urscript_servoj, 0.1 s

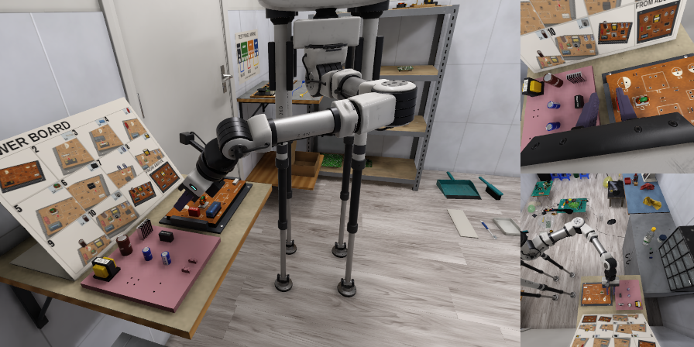R joints -27 91 93 97 64 52 39, 709 -336 63, -12 -65 -75, -99 17 1, 32. Torso joints 635. Base. Camera 1258 -48 437, -87 -16 -47, -15 99 -6
servoj([-0.4781, 1.5920, 1.6235, 1.6914, 1.1145, 0.9130, 0.6887])
rq_move(182)
set_torso([0.635])
set_base([0.000, 0.000, 0.0000])

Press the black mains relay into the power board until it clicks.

servoj([-0.3622, 1.6093, 1.6305, 1.5023, 1.1054, 0.9952, 0.7394])
